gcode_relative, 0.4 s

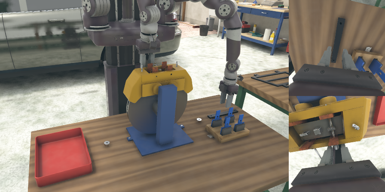R 312 -30 1032, -11 0 -99, 1 -100 0, 28. L 346 432 774, 0 0 -100, 100 -1 0, 36. Base. Camera 1196 -398 1377, -82 33 -46, 37 93 1

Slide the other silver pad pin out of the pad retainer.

T1 G91 G1 X0.3 Y-0.2 Z-6.8
